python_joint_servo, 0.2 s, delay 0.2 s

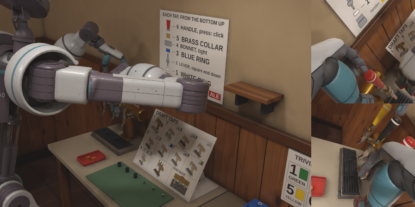R joints 93 44 -93 131 56 -56 38, 492 26 280, 0 0 -100, 55 84 1, 46, tips 21 25 153, 34 91 154, 9 92 154. L joints 62 42 -32 128 61 -96 24, 578 129 425, 0 0 -100, -82 57 0, 52, tips 21 -22 153, 34 -94 155, 9 -94 155. Torso joints 542. Camera -506 -1230 947, 66 65 -37, 70 -71 0
right.servo_j([1.631, 0.776, -1.630, 2.289, 0.981, -0.972, 0.662])
right.gripper.move(0.046)
right.move_thumb(0.021, 0.025, 0.153)
right.move_index(0.034, 0.091, 0.154)
right.move_middle(0.009, 0.092, 0.154)
left.servo_j([1.081, 0.738, -0.553, 2.230, 1.072, -1.667, 0.424])
left.gripper.move(0.052)
left.move_thumb(0.021, -0.022, 0.153)
left.move_index(0.034, -0.094, 0.155)
left.move_middle(0.009, -0.094, 0.155)
torso.move(0.542)

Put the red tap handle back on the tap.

right.servo_j([1.631, 0.777, -1.630, 2.288, 0.983, -0.971, 0.660])
left.servo_j([1.048, 0.836, -0.458, 2.299, 1.180, -1.678, 0.424])
left.move_thumb(0.022, -0.022, 0.153)
